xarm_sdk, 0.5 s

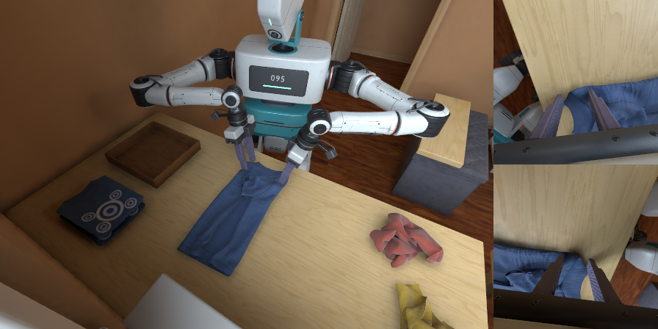R 313 -65 19, 12 23 -97, -96 29 -5, 48. L 348 80 20, -3 -26 -96, 96 -29 5, 51. Base. Camera 976 87 690, -69 -16 -71, -23 97 0
right.set_servo_cartesian([312.9, -64.6, 19.5, -177.2, 14.9, -106.1])
right.set_gripper_position(320)
left.set_servo_cartesian([348.0, 79.5, 20.2, 177.0, 15.2, 72.4])
left.set_gripper_position(339)
base.move(0.0, 0.0, 0.0)

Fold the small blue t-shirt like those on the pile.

right.set_servo_cartesian([312.9, -64.3, 12.5, -176.9, 15.0, -106.1])
left.set_servo_cartesian([348.0, 79.5, 14.2, 177.0, 15.1, 72.4])
base.move(0.0, -0.1, 0.0)
